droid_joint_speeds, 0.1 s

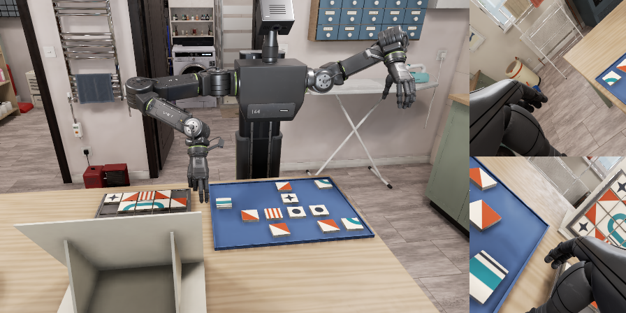R joints 93 75 -109 125 45 -56 67, 480 -289 925, 2 0 -100, 100 -1 2, 67, tips 13 -1 105, 20 79 105, 5 79 105, -9 34 56, -18 33 50. L joints 9 112 18 124 100 -70 41, 417 323 1187, 0 0 -100, -100 -1 0, 81, tips 13 10 103, 18 -89 104, 3 -90 105, -11 -90 102, -24 -88 86. Torso joints 718. Base. Camera 1355 -296 1475, -89 11 -44, 12 99 0

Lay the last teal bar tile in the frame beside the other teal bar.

[-0.31, -0.35, -0.02, -0.01, -0.41, -0.11, 0.47, 0.16, 0.000, 0.000, 0.000, 0.000, 0.000, 0.000, 0.000, 0.000, 0.000, 0.000, 0.000, 0.000, 0.000, 0.000, 0.000, 0.00, 0.00, 0.00, 0.00, 0.00, 0.00, 0.00, 0.00, 0.000, 0.000, 0.000, 0.000, 0.000, 0.000, 0.000, 0.000, 0.000, 0.000, 0.000, 0.000, 0.000, 0.000, 0.000, 0.000, 0.000, 0.000, 0.00]
